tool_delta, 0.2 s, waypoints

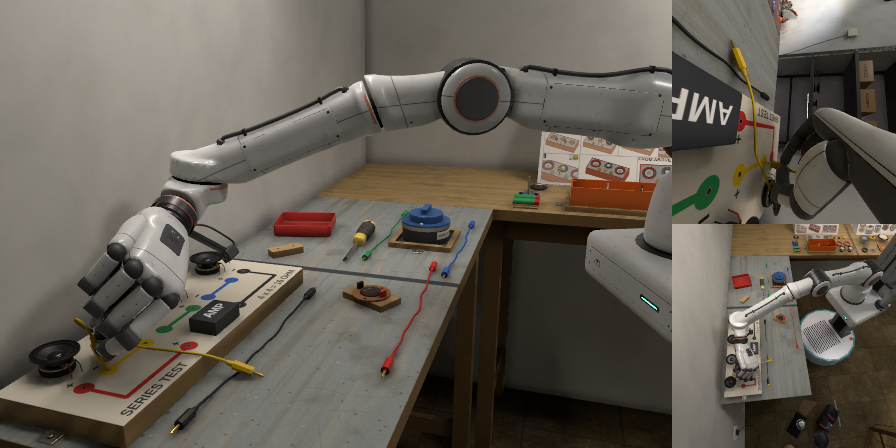R -310 369 694, -67 64 -37, 42 -8 -90, 0, tips 25 51 155, 26 78 158, 9 64 90, -15 61 80, -31 59 73. Base. Camera 1232, -1 29 96, 100 2 0

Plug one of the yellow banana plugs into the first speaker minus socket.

R508502495500500500501t500505498i501494497m500500499r499501500l501500500 B500500500
